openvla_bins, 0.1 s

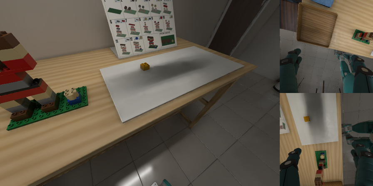R -26 -173 147, 0 70 72, 40 66 -64, 126, tips 0 -76 145, 12 73 146, -12 74 147. L -522 -36 -140, 0 70 72, 78 -45 44, 126, tips 0 75 145, 12 -74 147, -12 -74 147. Base. Head -39 46. Camera 999, 0 -70 -72

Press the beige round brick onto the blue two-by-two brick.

done
